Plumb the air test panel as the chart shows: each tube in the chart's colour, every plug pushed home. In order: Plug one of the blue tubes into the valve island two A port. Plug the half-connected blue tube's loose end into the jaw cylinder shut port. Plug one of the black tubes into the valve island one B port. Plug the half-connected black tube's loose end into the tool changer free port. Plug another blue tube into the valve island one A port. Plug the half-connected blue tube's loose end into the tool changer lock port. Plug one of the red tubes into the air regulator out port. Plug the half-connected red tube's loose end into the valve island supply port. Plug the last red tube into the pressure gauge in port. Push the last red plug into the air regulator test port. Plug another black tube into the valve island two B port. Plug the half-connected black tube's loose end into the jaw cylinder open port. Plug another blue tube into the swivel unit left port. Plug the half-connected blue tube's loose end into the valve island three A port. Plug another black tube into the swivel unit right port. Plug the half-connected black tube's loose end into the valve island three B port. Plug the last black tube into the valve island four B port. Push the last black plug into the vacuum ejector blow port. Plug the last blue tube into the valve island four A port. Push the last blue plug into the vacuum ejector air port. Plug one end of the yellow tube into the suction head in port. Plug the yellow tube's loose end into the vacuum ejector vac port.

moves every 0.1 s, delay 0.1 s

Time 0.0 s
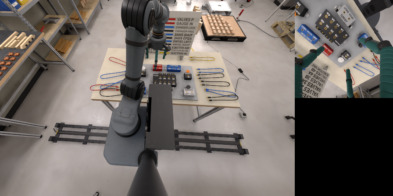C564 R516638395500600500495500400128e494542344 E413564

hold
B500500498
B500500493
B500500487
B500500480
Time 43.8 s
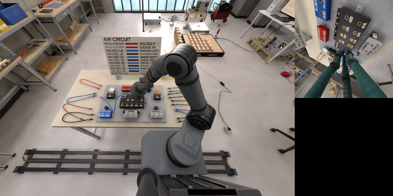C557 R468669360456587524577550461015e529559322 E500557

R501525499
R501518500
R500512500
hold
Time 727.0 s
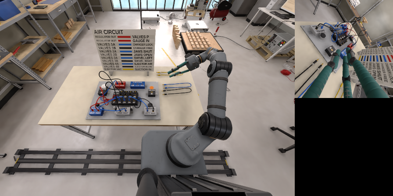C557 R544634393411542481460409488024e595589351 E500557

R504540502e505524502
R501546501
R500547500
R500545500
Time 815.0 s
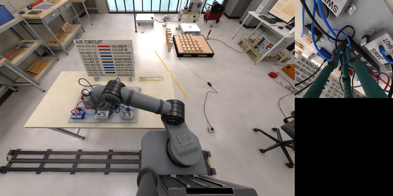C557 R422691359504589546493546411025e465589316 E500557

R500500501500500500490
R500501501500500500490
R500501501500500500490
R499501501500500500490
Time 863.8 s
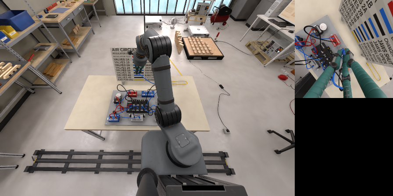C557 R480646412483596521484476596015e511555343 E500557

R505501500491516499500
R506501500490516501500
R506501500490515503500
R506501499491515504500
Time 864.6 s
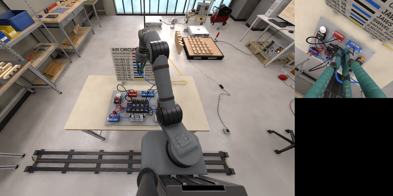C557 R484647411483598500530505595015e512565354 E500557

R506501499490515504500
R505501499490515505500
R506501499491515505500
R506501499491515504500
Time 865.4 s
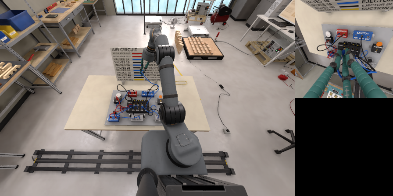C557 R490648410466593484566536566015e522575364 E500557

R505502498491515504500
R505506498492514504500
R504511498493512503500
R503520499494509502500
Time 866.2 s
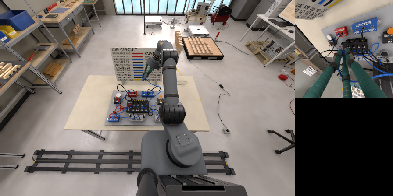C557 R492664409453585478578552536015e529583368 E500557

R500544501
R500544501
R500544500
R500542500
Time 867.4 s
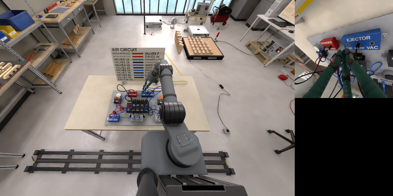C557 R492703409453586479578551536015e529610374 E500557

R500500500
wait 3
R501502500501500499500
R501505500501500497500
R500508500502501496500
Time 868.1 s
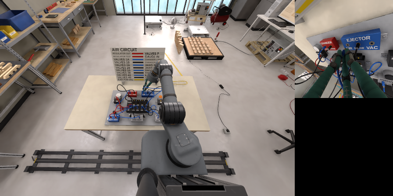C557 R493704409454586480578550537015e528610373 E500557

R499510500503501495500
R499510500502500496500
R499508499
R500507499
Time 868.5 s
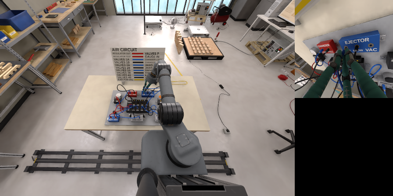C557 R492707409459589482581545538015e526609373 E500557

R500506499
R499504499
R500503500
hold
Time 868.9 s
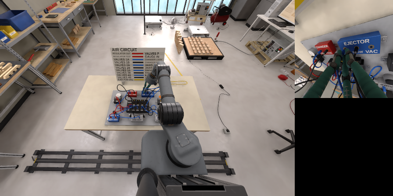C557 R492710409459589482581545538015e525611373 E500557

hold
hold
hold
R500502500
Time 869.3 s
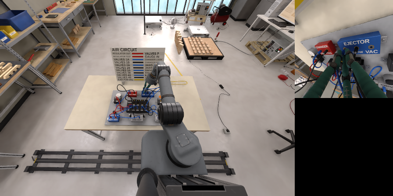C557 R492710409459589482581545538015e525611373 E500557

R500503500
R500505500
R500507500
R500509499
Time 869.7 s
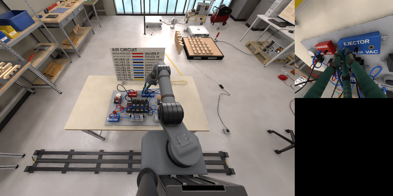C557 R492710409459589482581545538015e526612373 E500557

R500508499
R501510498
R500512498
R500512498
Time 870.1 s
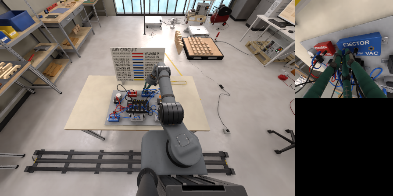C557 R492712409458589483581545538015e526614374 E500557

R501509497
hold
hold
hold
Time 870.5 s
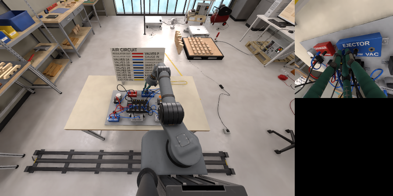C557 R492713409458589483581546538015e526614374 E500557

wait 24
R500505499
R500502500500500498510
R500501500500500498509
hold
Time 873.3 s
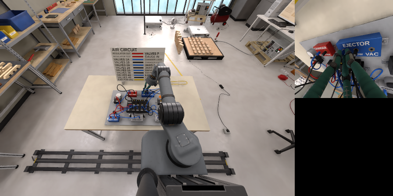C557 R492713409459589483581545537017e526613373 E500557

hold
R500500500
R501499500
R502497501
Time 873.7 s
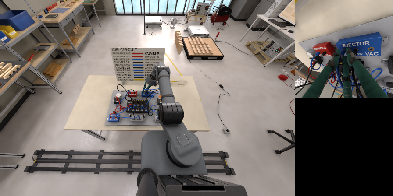C557 R492713409459590483581544538024e525613373 E500557

R504492502
R506486503
R508479504
R508474503
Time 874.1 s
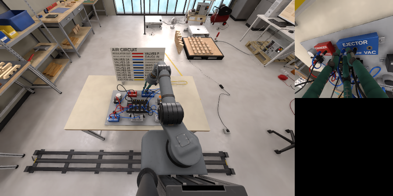C557 R494709410459590483582544538024e526610373 E500557

R507468503
R505464502
R503460501
R501459500
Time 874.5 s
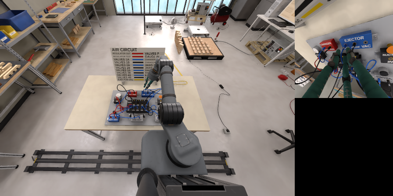C557 R497696411459590483582544538024e528600372 E500557

R500458499
R500458499
R500457500
R499458500
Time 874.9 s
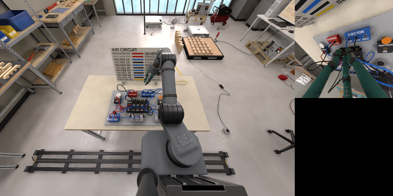C557 R497677411460590484582544538024e529587369 E500557

R500458500
R500459499
R500463500
R499470500
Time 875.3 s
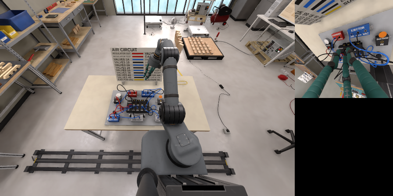C557 R497659411460590484582544538024e529578366 E500557

R499479500
R500488500
R500495500
hold
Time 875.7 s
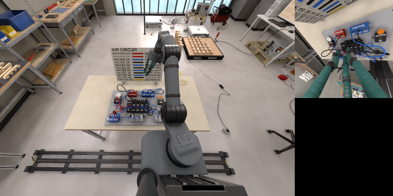C557 R497649411460590483582544538024e530575365 E500557

R500500500
hold
B500499500
B500494500
B500483500
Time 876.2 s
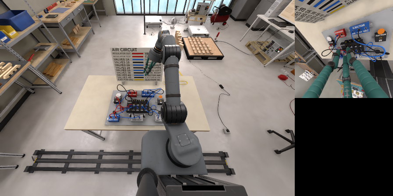C557 R497648411459590483582544538024e531576365 E500557

B499471500
B499460500
B500450500
B500443501
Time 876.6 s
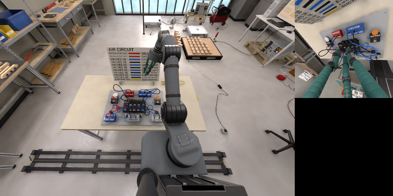C557 R497648411460590483582544538024e534576366 E500557

B499439501
B499436500
B499435500
B499438501
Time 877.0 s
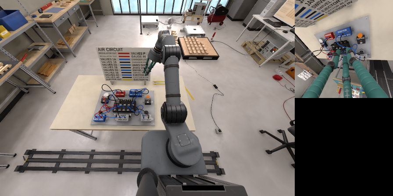C557 R497648411459590483582544538024e531576365 E500557

B499443501
B499449500
B500458500
B500468500
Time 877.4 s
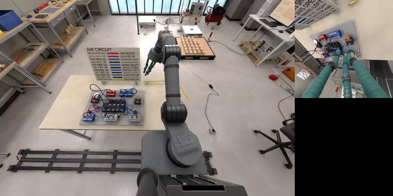C557 R497648411459590483581544538024e530576365 E500557

B499480500
B500491500
hold
hold
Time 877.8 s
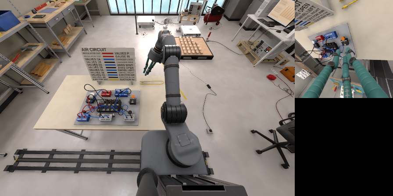C557 R497648411459590483581544538024e529576366 E500557

hold
hold
hold
hold
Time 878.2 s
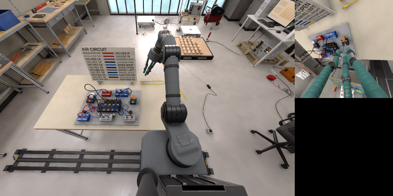C557 R497648411459590483581544538024e530576365 E500557

hold
hold
hold
hold
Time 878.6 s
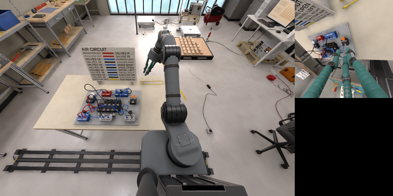C557 R497648411459590483581544538024e530576365 E500557

R500500501501499500500
R500501502503496500500
R500502504505492501500
R500502506508488501500
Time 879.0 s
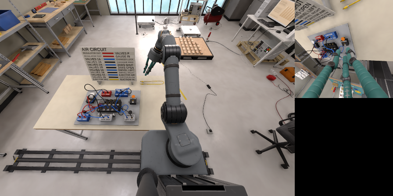C557 R497649412460590484580543542024e530576365 E500557

R501503509511483501500
R501504512514478501500
R501505514516475501500
R500504516518471500500
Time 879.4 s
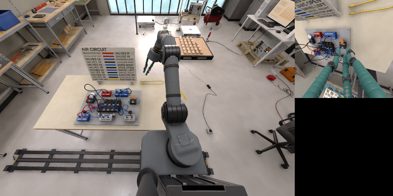C557 R498650415462592488566536566024e530576366 E500557

R500504518520468500500
R500503520522466499500
R499503521523463498500
R498501521523461497500
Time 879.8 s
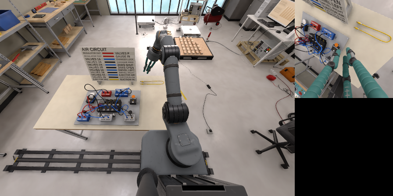C557 R498652423466594498527512596024e529576366 E500557

R498501522523460496500
R497499523524460494500e502497500
R496498524524460493500e502498499
R497497523523461493500
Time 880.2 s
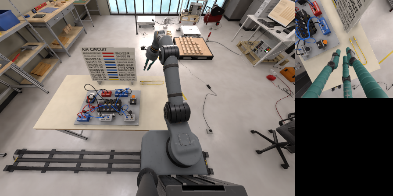C557 R497652432469594511467479592024e529576366 E500557

R496496521522462492500
R494495520521464491500
R494495519520467491500
R495495517518470491500
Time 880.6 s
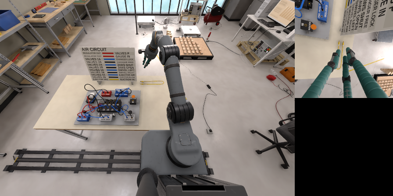C557 R494651441470592525421462548024e529576366 E500557

R496494515516473491500
R495494512514477492500
R495495510512481493500
R497496507509486494500
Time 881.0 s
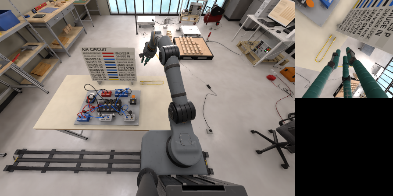C557 R492648448470589535406467502024e528576365 E500557

R498498505506490496500
R499499504504495498500
hold
R500499500500500500500
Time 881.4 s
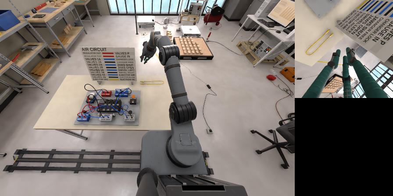C557 R491647450470587539405474484024e528576365 E500557

hold
hold
R500505500
R500510500
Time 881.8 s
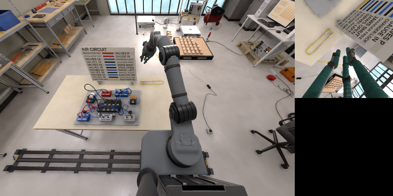C557 R491647450470587539405475484024e528576365 E500557

R500517500
R500524500
R500531500
R500534500
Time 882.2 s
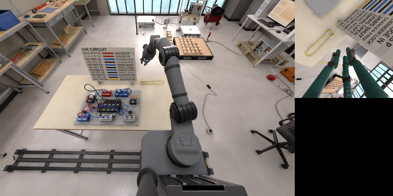C557 R491654450470587539405475484024e528578366 E500557

R500536500
R500536500
R500536500
R500535500
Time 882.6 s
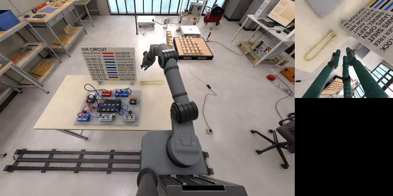C557 R491670450470587539405474484024e528585369 E500557

R500535500
R500535500
R500536500
R500536500500499500500
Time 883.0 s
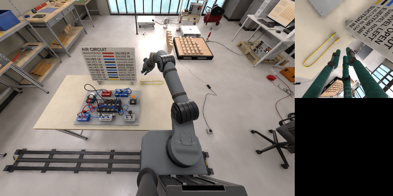C557 R491685450470587539405474484024e528594371 E500557

R500536500
R500535500
R500532500
R500526500
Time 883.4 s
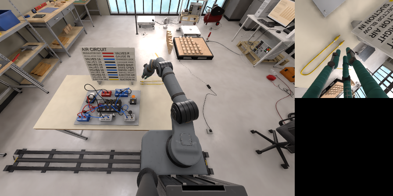C557 R491701450470587538405475483024e527607373 E500557

R500518500
R499512500
R500506501
hold
